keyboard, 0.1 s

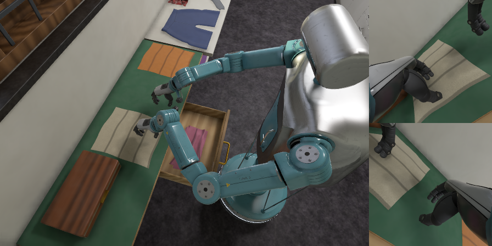R -70 865 656, 2 100 -1, -96 2 28, 47, tips 15 16 124, 21 78 125, 4 78 125. L -126 865 479, 2 100 0, 96 -2 -29, 48, tips 15 -15 125, 21 -78 126, 4 -78 125. Base. Camera 1696, 3 85 53, 100 -4 0

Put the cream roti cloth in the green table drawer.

R> a6 w2 L> a6 w2
